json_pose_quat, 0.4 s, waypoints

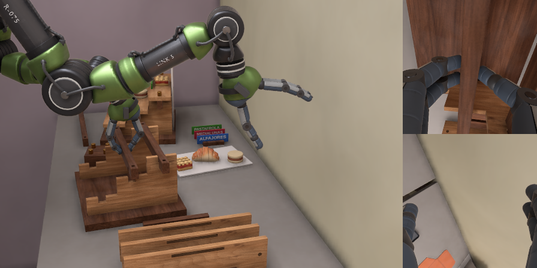R 693 -344 371, 74 -15 -66, 64 -13 76, 126, tips 0 -75 146, 12 74 147, -12 74 147. L 378 72 160, -4 -1 -100, 99 9 -4, 14, tips 0 16 144, 12 -16 146, -12 -16 146. Base. Camera 308 -1334 753, 19 91 -37, 98 -21 0
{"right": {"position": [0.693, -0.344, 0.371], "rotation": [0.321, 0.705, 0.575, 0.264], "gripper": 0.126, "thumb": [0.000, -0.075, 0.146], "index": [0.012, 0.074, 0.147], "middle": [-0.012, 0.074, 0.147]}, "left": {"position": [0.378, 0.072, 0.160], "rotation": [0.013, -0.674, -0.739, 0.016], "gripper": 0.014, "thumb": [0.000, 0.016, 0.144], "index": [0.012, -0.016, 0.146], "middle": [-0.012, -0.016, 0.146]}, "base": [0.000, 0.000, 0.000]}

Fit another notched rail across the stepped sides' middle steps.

{"right": {"position": [0.693, -0.344, 0.372], "rotation": [0.321, 0.704, 0.575, 0.264]}, "left": {"position": [0.378, 0.072, 0.156], "rotation": [0.011, -0.674, -0.739, 0.017], "gripper": 0.000, "thumb": [0.000, -0.003, 0.135], "index": [0.012, 0.002, 0.139], "middle": [-0.012, 0.001, 0.139]}, "base": [0.000, 0.000, 0.001]}
